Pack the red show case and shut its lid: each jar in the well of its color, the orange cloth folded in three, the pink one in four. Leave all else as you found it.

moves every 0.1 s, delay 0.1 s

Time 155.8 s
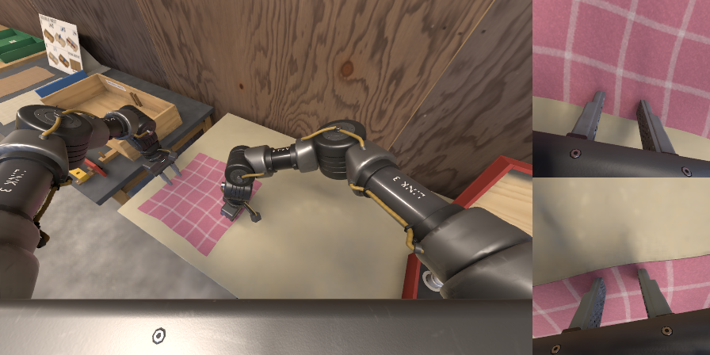C555 R471669330482598511450500414040e539577323 L405669368518598490450500414041e397568320 E500554

R501502501500500500490 L501502501499500500490e505503501
R501502502
R502502502500500500490 L501502502500500500490
R502502503 L501502502500500500490
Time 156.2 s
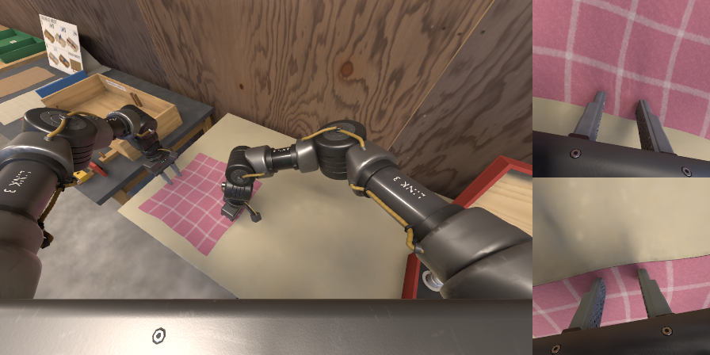C555 R471669330482598510450500414040e540577323 L405669369518598489450500414031e398568321 E500554

L501502502500500500490
R502502502 L500502501500500500490
R502502502500500500490 L501502501500500500490
R502502502500500500490 L501502501500500500494
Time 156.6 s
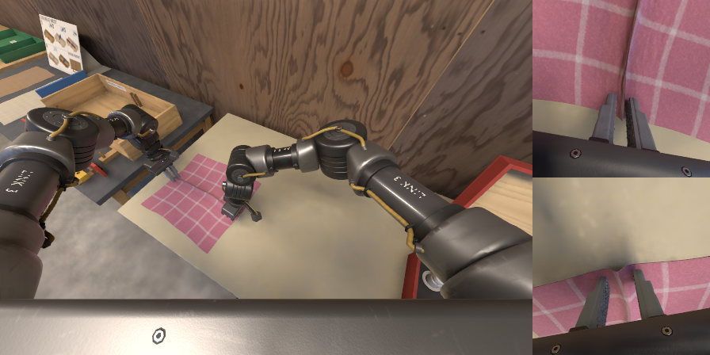C555 R471669331482598511450500414025e540577323 L405669369518598490450500414011e399568321 E500554

R501502502500500500490 L501502502500500500495
R501502502500500499490
R501502502500500499493
R501502502500500500495 L500502501
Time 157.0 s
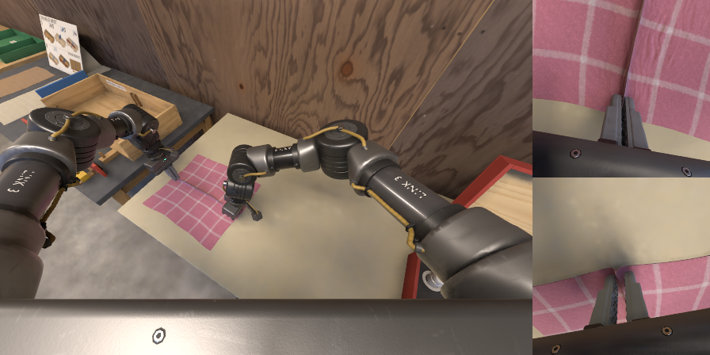C555 R471669331482598511450500414006e540576323 L405669370518598490450500414003e399569321 E500554

hold
hold
hold
hold
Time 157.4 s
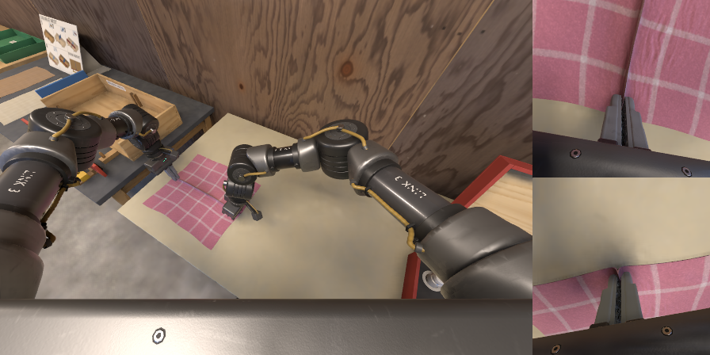C555 R471669331481598511450500414003e540577323 L405669370518598490450500414003e400569321 E500554

R501500501 L500500501
R501494501 L501494501
R501489501 L501489501
R501485500 L500484500
R500486499 L500486499
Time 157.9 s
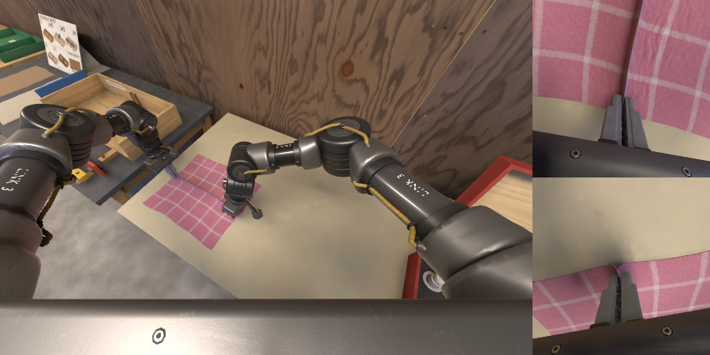C555 R472665331482598511450500414003e541574324 L406665369518598490449500414003e398565320 E500554

R500492499
L500498500
hold
hold
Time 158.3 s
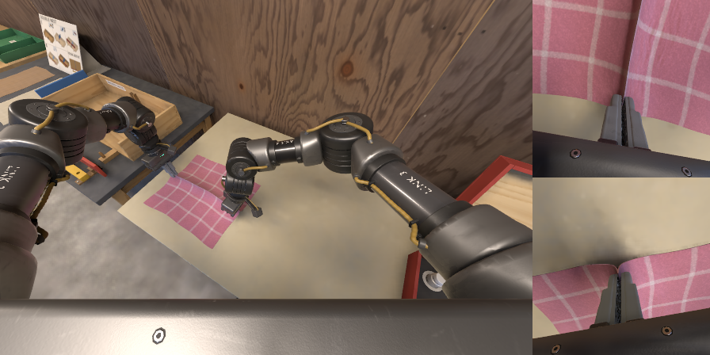C555 R472663331482598511450500414003e541573324 L406663369518598490450500414003e397564320 E500554

hold
R500493500 L500494499
R500485500 L500486500
R500473500 L500472501
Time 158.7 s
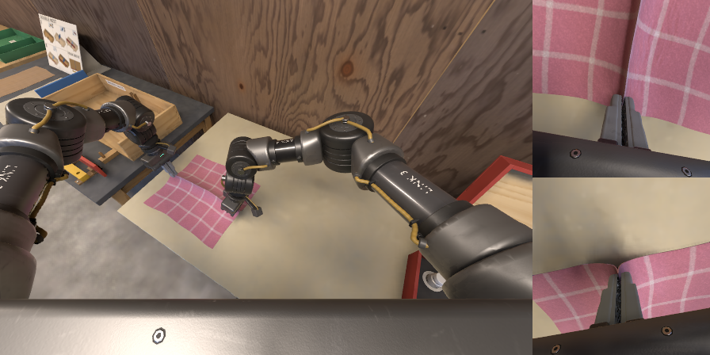C555 R472660331482598511450500414003e542571325 L406661369518598490450500414003e396562320 E500554

R500463499e502472506 L500462500
R501456500 L501455500
R502456501 L502456499
R507460504499499499500 L506460501499499500500
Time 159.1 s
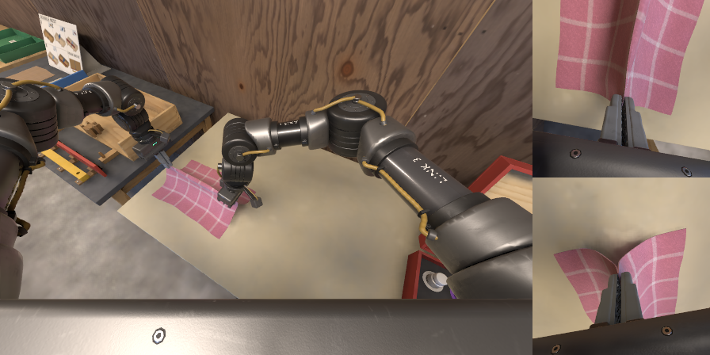C555 R472644331481598511450500414003e543560327 L406644370518598490450500414003e391550319 E500554

R512466508499498499500e512469504 L510466503499498500500
R520474513500497500500e519468505 L516474505500497500500e504486501
R526480517500496500500e526475506 L522480507500496500500e508489503
R531486519499495500500e531486504 L526487507499495500500e513495506
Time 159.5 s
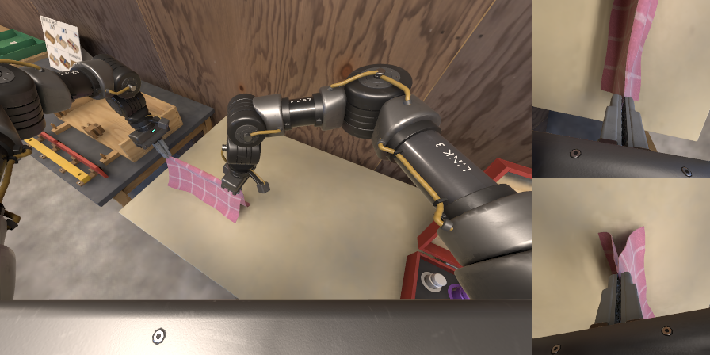C555 R479633336482598510453500412003e550549329 L412633371518598490453500412003e392544320 E500554

R533487522500495500500e533487503 L529486510500495500500
R535491522500495500500 L530490509500495500500
R535491522500495500500 L530491509500494500500
R535490523500494500500 L529490509500494500500
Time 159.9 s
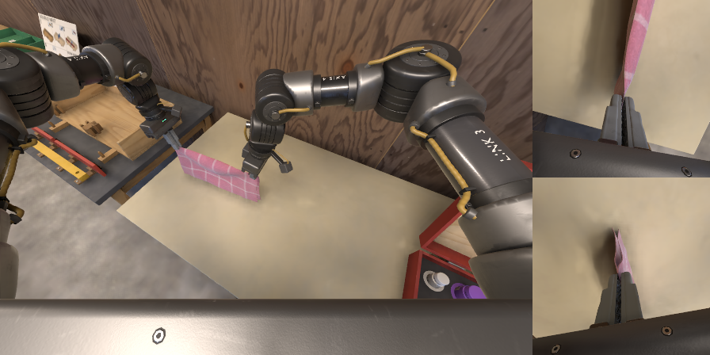C555 R493627345481598508460500408003e564543330 L424627375519598492460500408003e399541322 E500554

R535490523500494500500 L529491509500494500500
R535491522500495499500 L529491509500495500500
R535491522500495499500 L529491509500495500500
R535491522500495500500 L530490509500495499500
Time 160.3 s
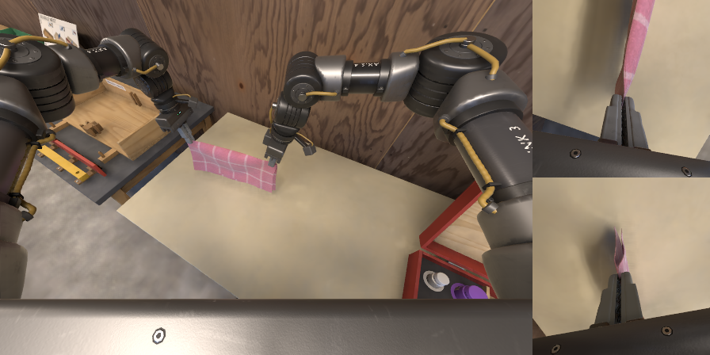C555 R507623355481598507467500405003e576540329 L436623379519598493467500405003e407540325 E500554

R534491522500495500500 L529491508500494499500
R530493516500495500500 L525493504500495500500
R524497508501496499500e517492496 L519497498501496500500
R513504494502497499500 L510504488502497500500
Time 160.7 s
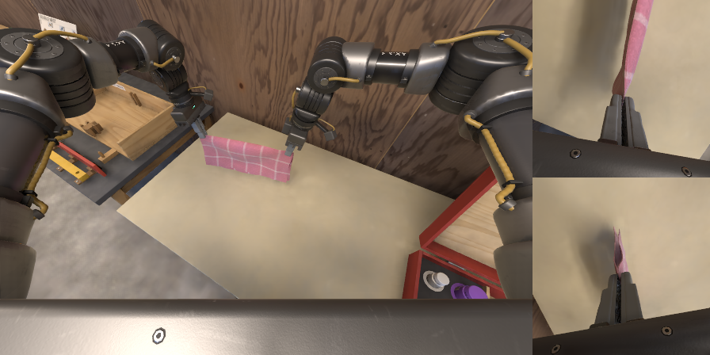C555 R520621361480598506474500404003e584538327 L446621381520598495474500403003e413540326 E500554

R502509482 L501510478502498499500
R495514472502499499500 L494514470502499499500
R492515467503500499500 L491515467503500499500
R492515465 L491514465
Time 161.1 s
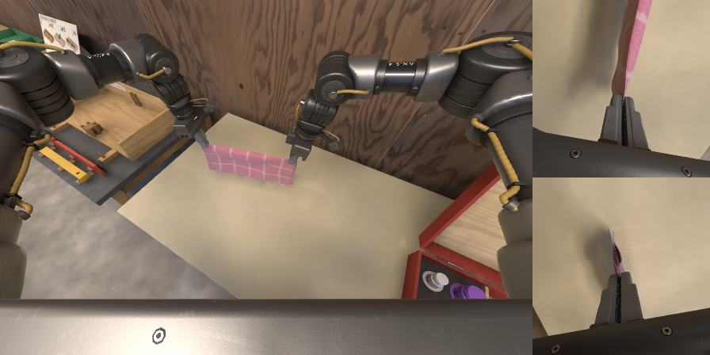C555 R520626352481598509476504403003e588541327 L446626370521598499476504403003e398544322 E500554

R492513465502500499500 L491513464502500499500e463507482
R492511465502500499500 L492511465502500499500
R491510464e492505503 L491511464502500499500
R490509465502500500500e489504503 L490510465e473507483
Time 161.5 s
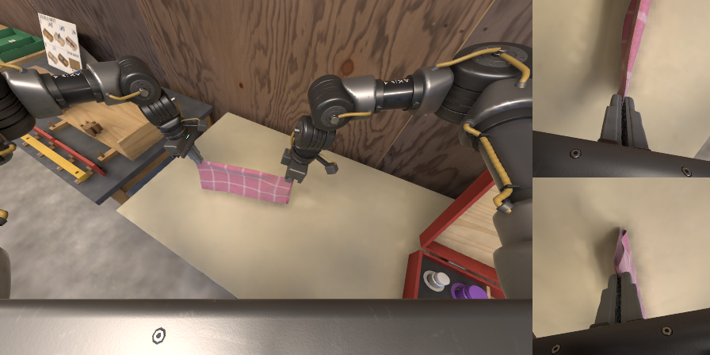C555 R516631337482598511475507403003e586545328 L442631356522598502476507403003e384546315 E500554

R491511466e487506503 L490511466502500499500
R492516466502500499500 L491515467
R492517469502500499500 L493517469502500500500
R493523471502500499500 L493524470502500500500
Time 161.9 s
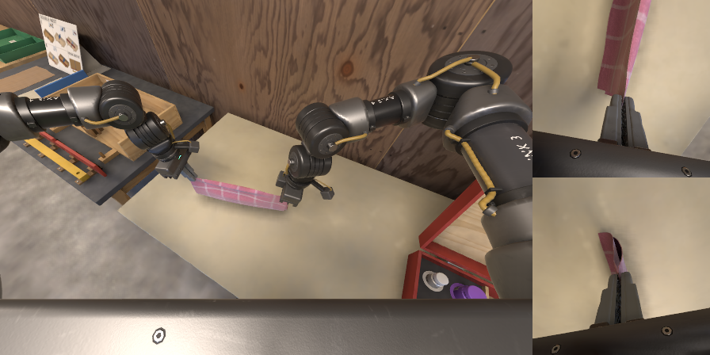C555 R512637323483597515475510404003e579549329 L438637342522597505476510403003e374551308 E500554

R494527473502500499500 L493527473503501499500
R493529473503499499500 L493528474503501499500
R493529473503499499500 L493529473503500499500
R493528473503500499500 L493529473503500499500
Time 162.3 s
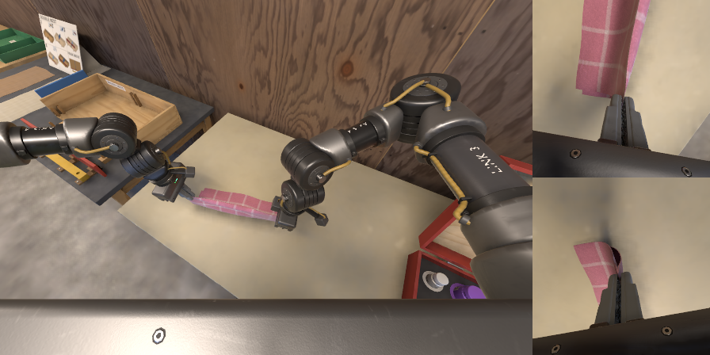C555 R510648312484597518476514404003e569559330 L436649331524597509476514404003e368559301 E500554

R493528473503500499500e466519499 L493528473503500499500
R494527474503500499500e462512498 L493527475
R495525477e466514494 L494525476502500499500
R495521479502500500500 L495521479503500499500
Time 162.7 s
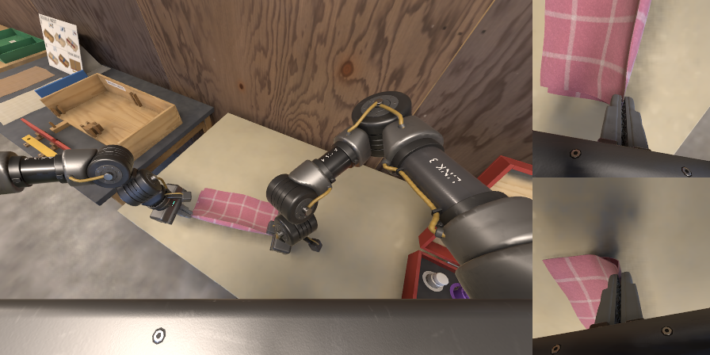C555 R507660302485596522476518405003e555567328 L433660320525596512476518405003e363567294 E500554

R496516482502500500500 L496516482
R497511486 L497511486
R498508491501500499500 L498507491501500500500
L499504495
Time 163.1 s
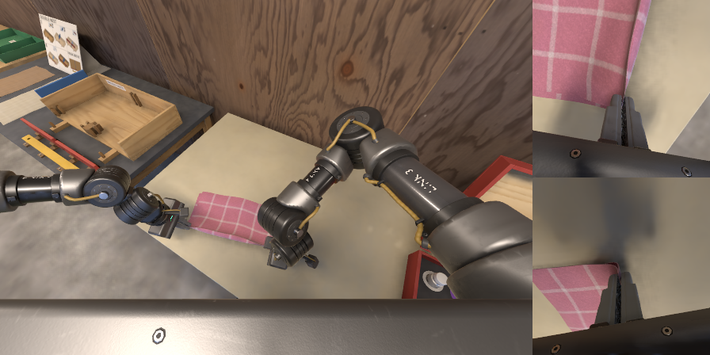C555 R506665296485596524476520405003e547573326 L432665314525596514476520405003e360571289 E500554

hold
R501500500 L500500500
hold
hold
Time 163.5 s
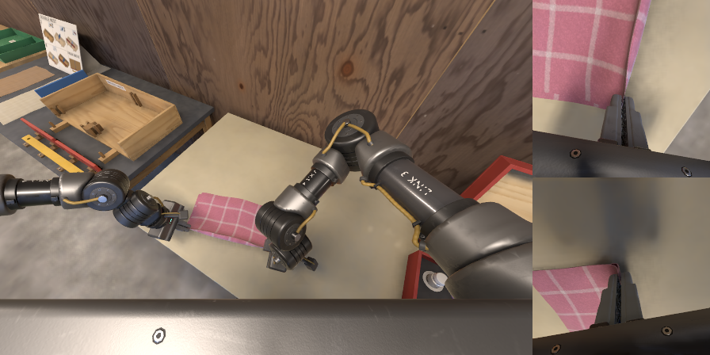C555 R506665296485596524476520405003e546573325 L431665314525596514476521405003e360571289 E500554

hold
R500500500500500500517 L500500500500500500517
R500501500 L500501500
R500502500 L500502500
R500502500 L500502500
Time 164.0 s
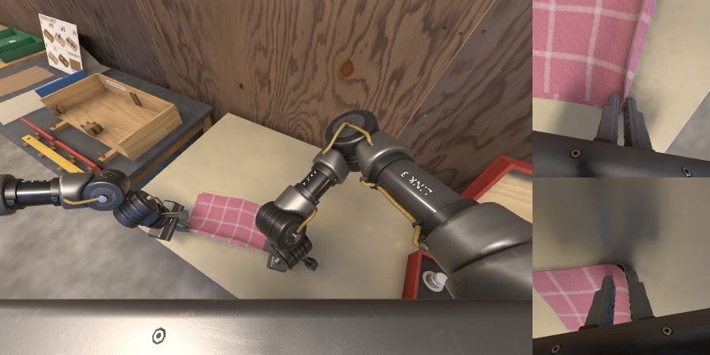C555 R506666296485596524476520405020e546573325 L431666314525596514476521405020e360571289 E500554

hold
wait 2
R500500499
R500500498 L500500498
R499499495499500501500 L499499495499500501500
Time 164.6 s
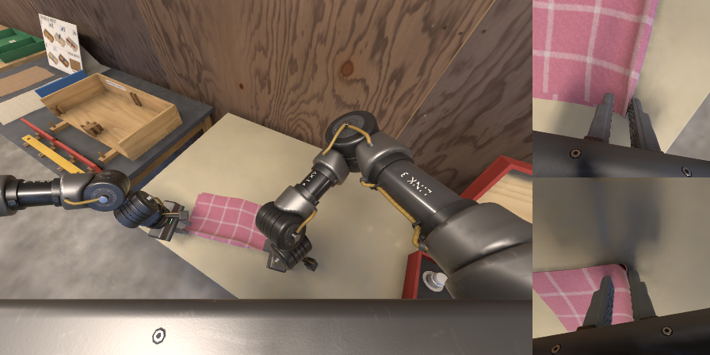C555 R505666295485596524476520405020e546574325 L431666314525596514476521405020e360572289 E500554

R498497489497500502500 L497496489497500501500
R497493484495500502500 L497492485495500501500
R497483484495500501500 L497483484495500501500e498485502
R497473487497500501500 L497472488496500501500
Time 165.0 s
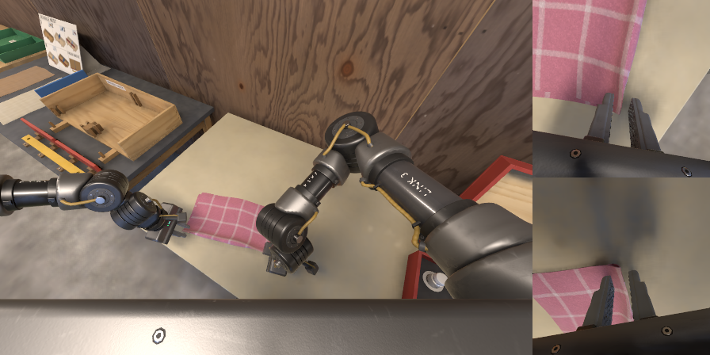C555 R505664291483597520476515404020e545572325 L430664309524597510476516404020e359569289 E500554

R498466493498500501500e479456502 L498465493
R499465497e480449501 L499465497
R501472499 L500473500499500500500
R501482499 L500482500
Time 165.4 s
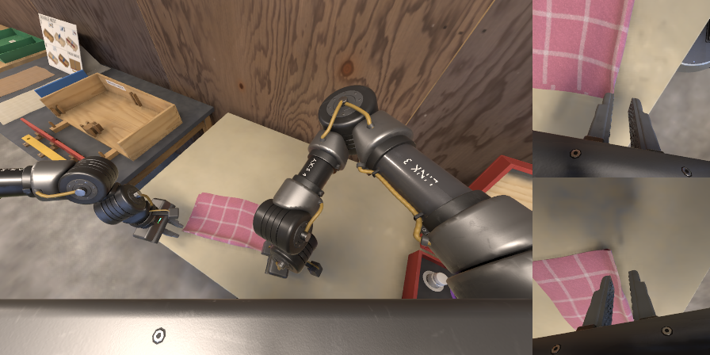C555 R504651288482597517476513404020e538555326 L430651307523597508476513404020e358560289 E500554

R501492500 L501492500
hold
hold
L500500500
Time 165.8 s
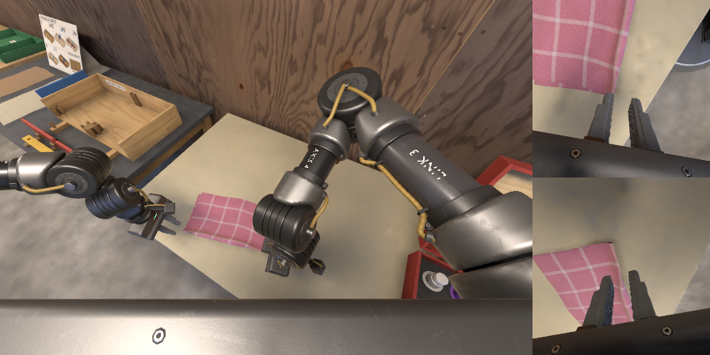C555 R504648288482597517476513404020e538553326 L430648307523597507476512404020e357559289 E500554

hold
B500500503
B500500513
B500500528
L498500499 B500500543
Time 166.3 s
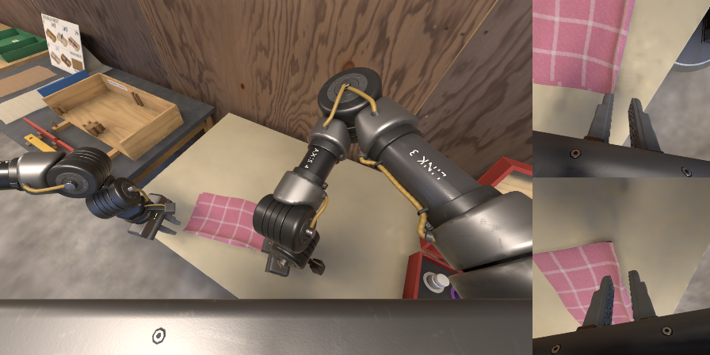C555 R504648288482597517476512404020e536553326 L429647307523597507476512404020e356559287 E500554

B500500554
R498500499 B500500563
B500500570
R500500500 B500500574
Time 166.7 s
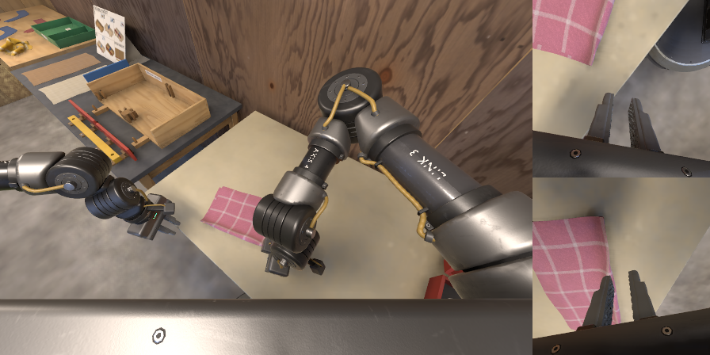C555 R504648288482597517476513404020e535553327 L429648307523597507476512404020e355559284 E500554

L500500499 B500500573
B500500569
B500500564
B500500556
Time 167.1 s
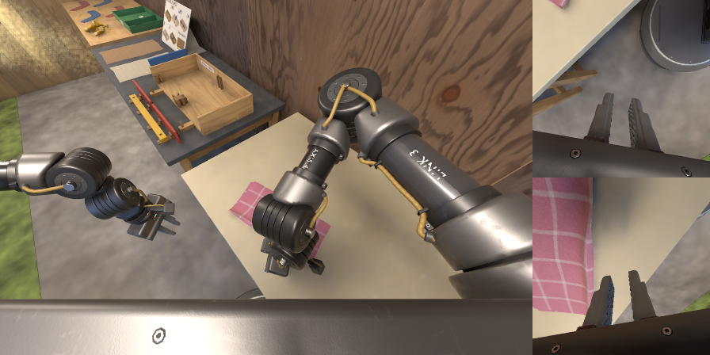C555 R504648288483597517476513404020e536553327 L429648306523597507476512404020e356559285 E500554

B500500545
B500500532
L502499501 B500500516
R502500500 B497500509
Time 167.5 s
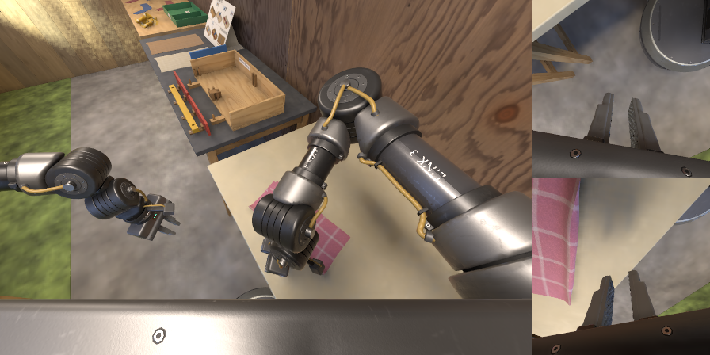C555 R504648288483597517476513404020e538553326 L429648307524597507476513404020e357559288 E500554

B487500519
B474499536
R498498496 L498499495 B465498549
B464498550
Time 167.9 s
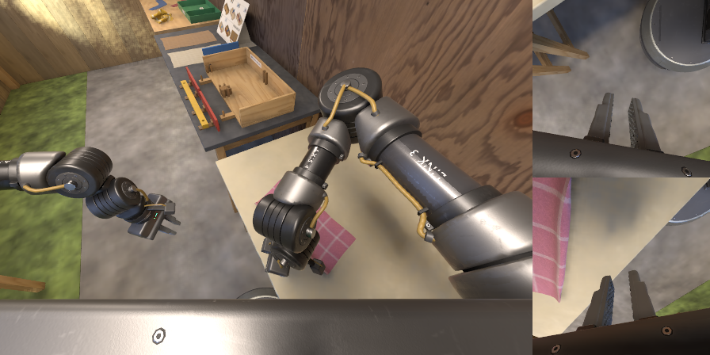C555 R504648287482597516476512404020e535553323 L429648306523597506476512404020e355559282 E500554

B471499539
B484500521
hold
hold
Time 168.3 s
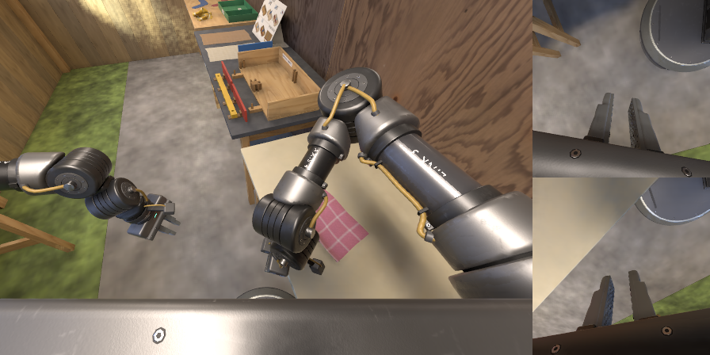C554 R504647289483597518476513404020e538553328 L430647307524597507476513404020e358559291 E500554

L501501503
R499499497
hold
L500499499
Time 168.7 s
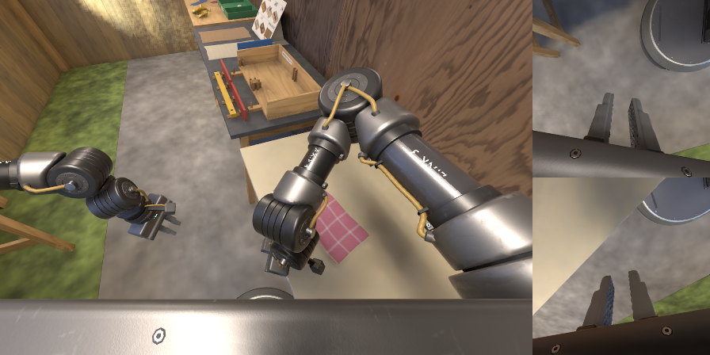C555 R504648288483597517476513404020e538553326 L430648307523597507476513404020e358559289 E500554

hold
hold
hold
hold
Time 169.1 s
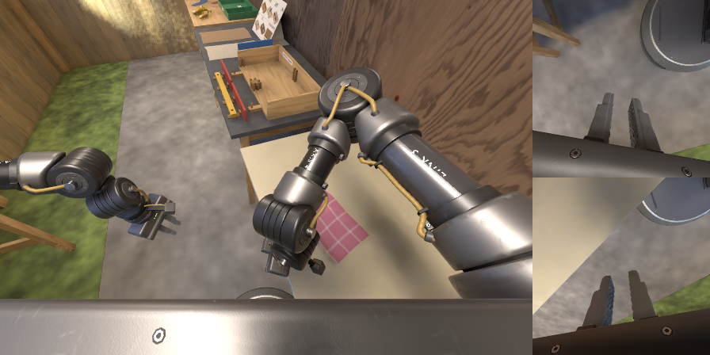C555 R504648288482597517476512404020e538553326 L430648307523597507476512404020e357559288 E500554

R503500506500498500500 L507499503500498500500
R507500515499496500525 L516500508499496500525
R513500529498492500500 L530500517498492500500
R518500541497488500500 L541500523498488500500
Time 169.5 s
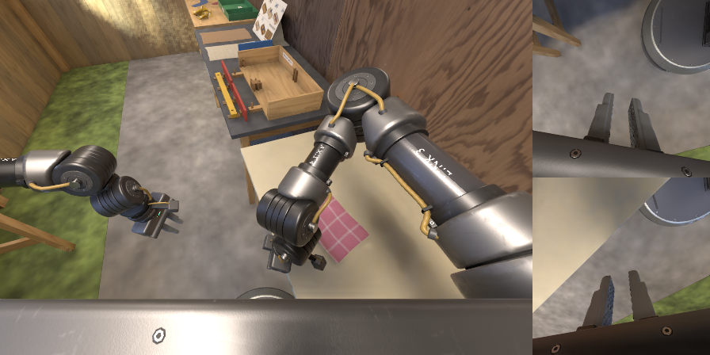C555 R506648292482597516480512403021e551554330 L434648309523597507480512403028e363560296 E500554

R521500547497486500500 L548499526497486500500
R522500550498485500500 L551499527497485499500
R522499550498484499500e557493494 L551499527497485499500e551498539
R521499550497484499500 L549500526498485499500
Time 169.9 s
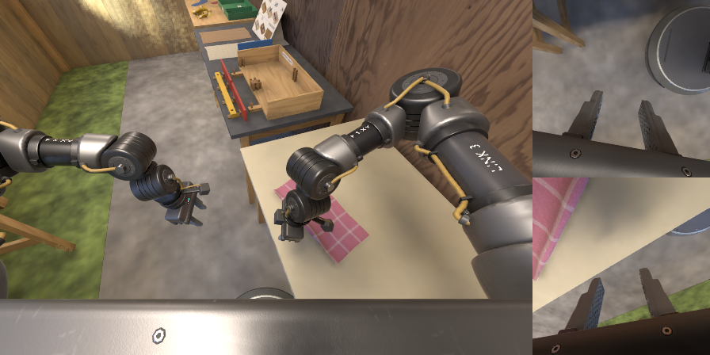C555 R514648311480598508499508400045e580554329 L453647320522597507500508400045e382560313 E500554

R520499550497484500500 L549499527498485500500
R521500550498485500500 L551499527497485500500
R522499550498485499500 L552499528497485499500
R523499550498484499500e504489500 L551500527498485499500
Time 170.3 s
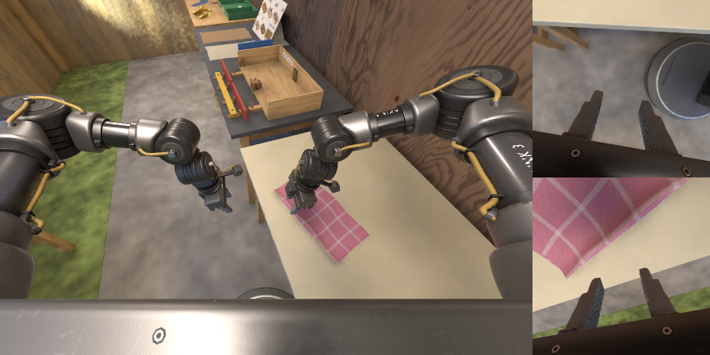C555 R523647332480598500521504402045e591551327 L474647331521597508521503402045e404561324 E500554

R521499550498484499500e495488502 L550499527498485499500
R521499550498485499500 L549499527498485499500
R521500551497485499500 L550500528498485499500
R521501549497485500500 L548500527498486500500e554500504
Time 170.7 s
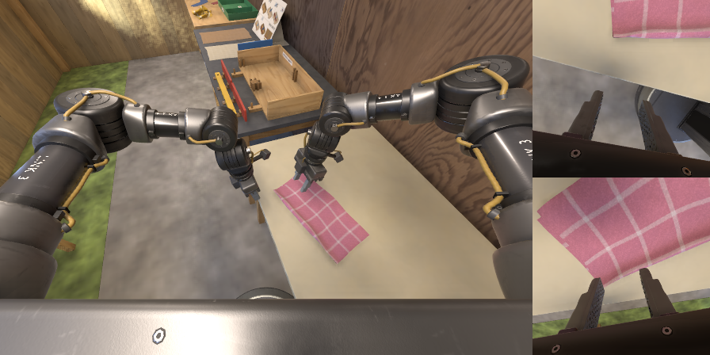C555 R532647353482598491542500409045e586548328 L495647343520598509542500409045e426562329 E500554

R519506543498487500500 L543506523498487500500e551501501
R516512535499490499500 L535512519499489499500
R510521523500493499500 L523521512499493499500
R505526513500496499500 L512526507500496500500
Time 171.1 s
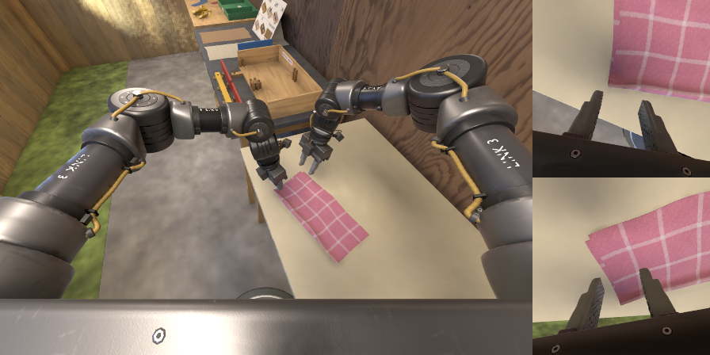C555 R539650369485598485557496418045e573552330 L511650351519598509557497418045e443565328 E500554

R502525506 L505524503
R501517502 L501517501
R500508500501500500500 L499508500
R500503499 L500503499
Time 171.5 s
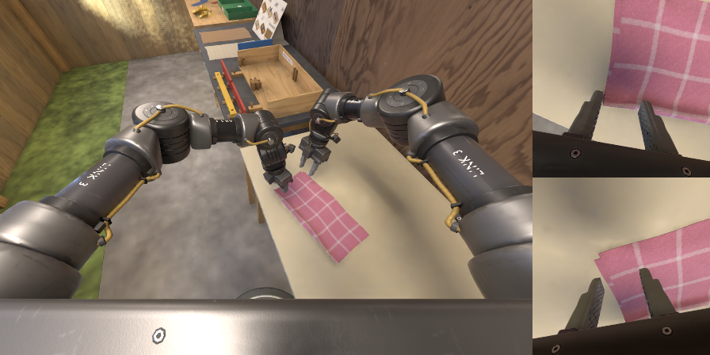C555 R540659371485598484559496419045e569559329 L513659353519598509559497419045e447570327 E500554

hold
hold
hold
R499501501500500500508 L499501501
R499503502 L499503501
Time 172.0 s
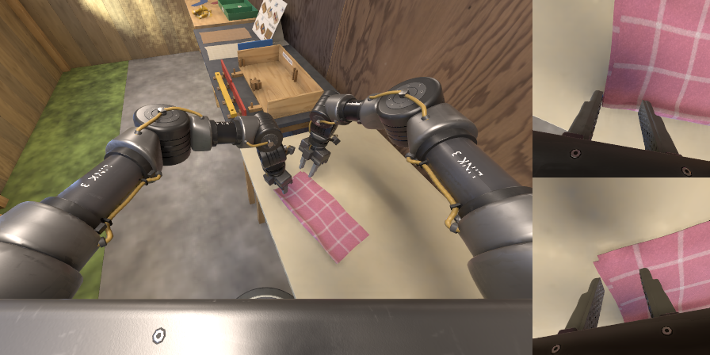C555 R540659372485598485559496419045e570559330 L514659353519598510559497419045e447570327 E500554

R497507503 L499507502499500499500
R497509504 L499509503
R496511504e486516498 L499511504
R496512504e486517496 L499511504
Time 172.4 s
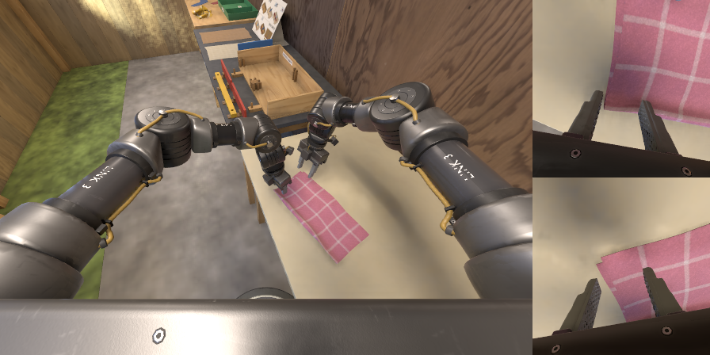C555 R539662373485598485559496419053e565564329 L513662354519598509559496419045e447572326 E500554

R497512503e485517497 L499511503
R498511503e487515495 L500511502
R499510502e489513497 L501511501
R499509501e492511496 L500510500
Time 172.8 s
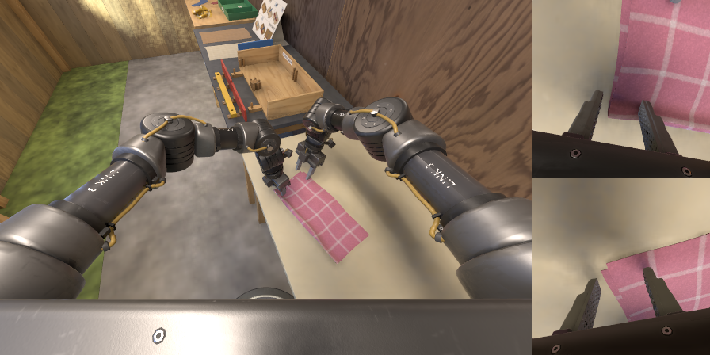C555 R537667374485598485559496419053e559570328 L513667355520598509559496419045e449575325 E500554

R500507499 L500506499
L500503499500500500497
R501503498
R502502497500500500490 L501502497
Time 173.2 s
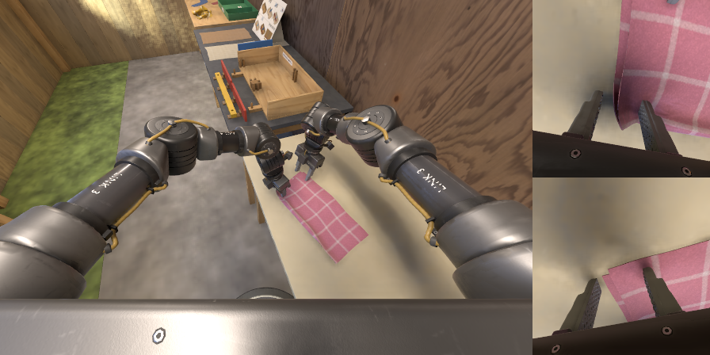C555 R538669375485598485559496419053e559572328 L513669355520598509558496419043e449576325 E500554

R504502495 L503502496499500500492
R504502494499500500479 L504502495498500499484
R505502494 L504502495
R503503496499500499490 L502502496498500499490
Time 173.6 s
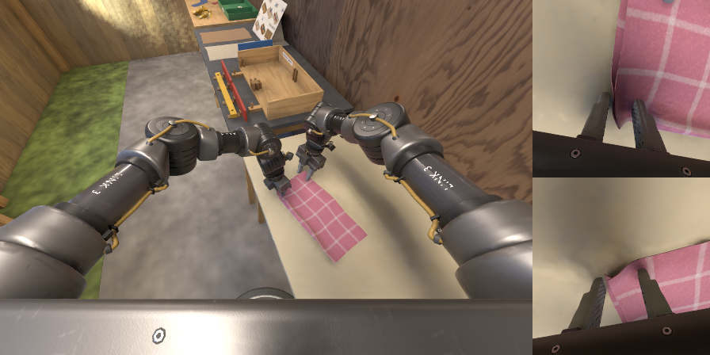C555 R539669373486598484559496419032e562570328 L514669354520598508558494419026e449576325 E500554

R503503496498500499490 L503502496498500499500
R503503496498500499490 L502502497498500499492
R504503495498500498490 L503502496498500498500
R504503495497500498493 L502503496497500498500
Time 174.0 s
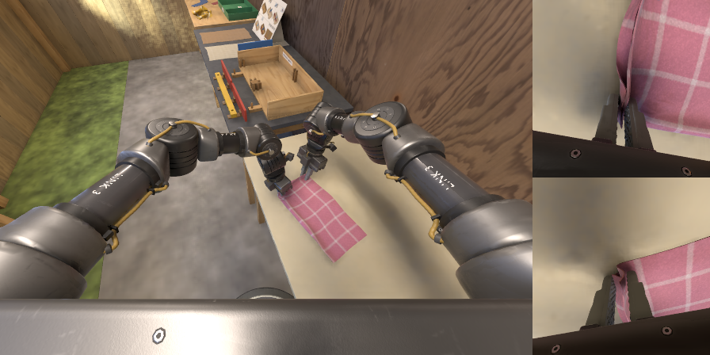C555 R540669371487598482559493419012e562570328 L515669353522597506558492419008e449577325 E500554

R504503495497500498494 L502503496
R503503495 L502503496498500499500
R503503496498500499500 L502503496
R503503497 L502503496
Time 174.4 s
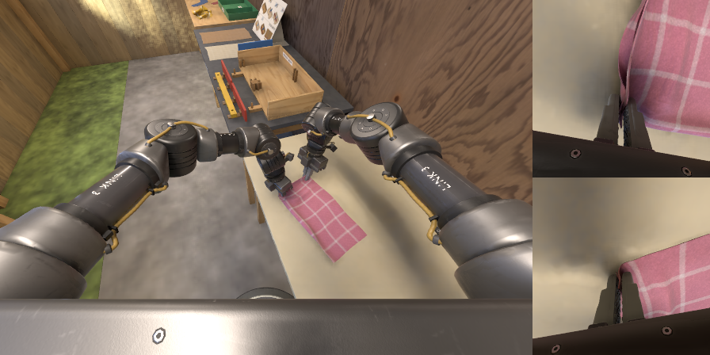C555 R541669370490597480558489419005e561570328 L516669352524597504558489419008e449577325 E500554

hold
hold
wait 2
L502502497
R501502498 L502500496
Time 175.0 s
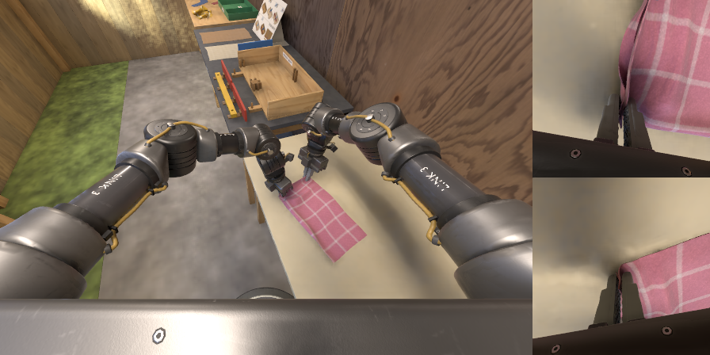C555 R542669369490597479558488420005e560571328 L516669351524597504558489420008e449577325 E500554

R502497495 L503496495499500500495
R503490492 L503492496
R503480490 L502493498
R503473488
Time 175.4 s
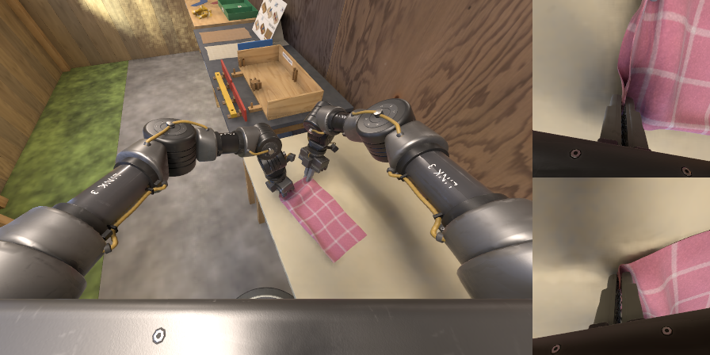C555 R542666367490597478558488420004e567565329 L517667349524597503558488420003e448576325 E500554

R502475489
R502482491
R501490495
hold
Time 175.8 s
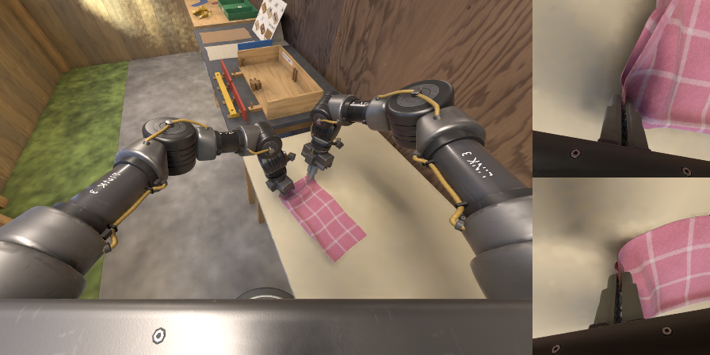C555 R543657363490597479558488420004e575558329 L517667349524597503558488420003e448576325 E500554

hold
hold
hold
R501494498 L500494498
